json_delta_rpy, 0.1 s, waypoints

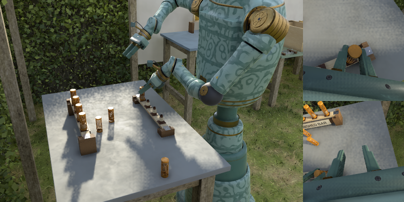R 408 -348 222, 75 13 -65, 16 -99 -1, 38. L 377 -182 85, 64 -38 -67, -50 -86 1, 24. Base. Camera 740 1079 661, -28 -86 -44, -95 31 0

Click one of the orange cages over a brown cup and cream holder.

{"right": {"position": {"x": 1.7, "y": -1.4, "z": -1.1}, "rotation": {"roll": 0.1, "pitch": 0.4, "yaw": 0.2}}, "left": {"position": {"x": 0.4, "y": -0.1, "z": -13.2}, "rotation": {"roll": 0.6, "pitch": 1.1, "yaw": -0.9}, "grip": 0.00}, "base": {"forward": 0.1, "left": -0.8, "turn_left": 0.0}}
